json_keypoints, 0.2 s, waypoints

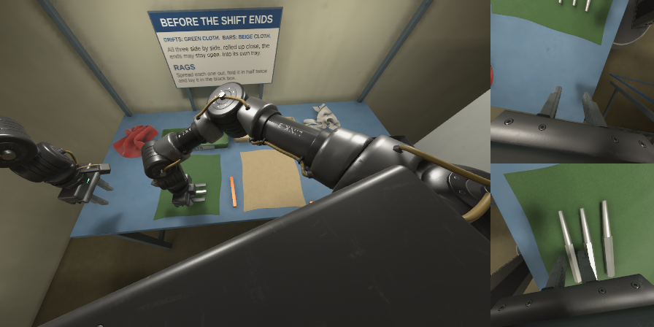R 422 89 22, 0 0 -100, 95 -30 0, 23. L 493 329 140, 0 0 -100, -95 30 0, 40. Base. Head -23 57. Camera 114 -27 668, 50 -21 -84, -39 -92 0
{"right": {"points": [422.2, 88.8, 142.4, 401.4, 95.0, 22.5, 442.7, 82.1, 22.4]}, "left": {"points": [492.0, 328.5, 260.4, 463.9, 337.8, 140.3, 521.3, 319.8, 140.5]}, "base": [0.0, 0.0, 0.000], "head": [-0.401, 1.001]}

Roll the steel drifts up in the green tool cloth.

{"right": {"points": [427.7, 86.4, 160.4, 396.8, 95.7, 40.5, 458.3, 76.8, 40.4]}, "left": {"points": [493.0, 327.8, 260.6, 463.9, 336.8, 140.7, 521.5, 319.4, 140.5]}, "head": [-0.399, 1.001]}
